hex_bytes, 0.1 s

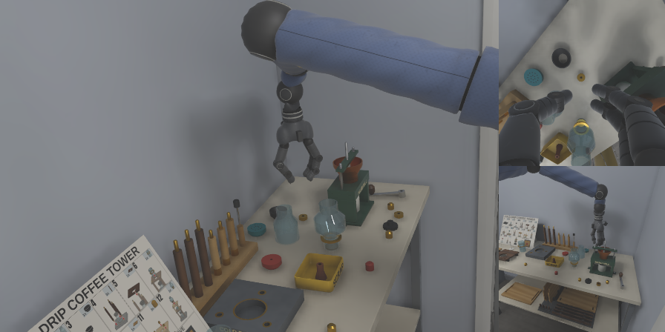R 65 683 1572, 1 100 0, 96 -1 28, 33, tips 0 -28 176, 15 27 178, -15 27 178. Base. Camera 1620, -5 37 93, 99 13 0

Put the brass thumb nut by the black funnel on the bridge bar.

8067EB8B2804809784C7A800800800800800800800800800800800800
